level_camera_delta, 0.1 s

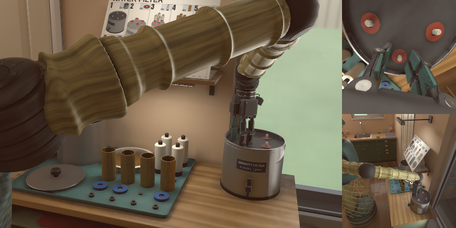R 257 435 1148, 0 100 0, 33 0 -94, 42. Base. Camera 631, 1 30 96, 100 -3 0

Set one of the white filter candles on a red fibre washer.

R500500499 B500500500
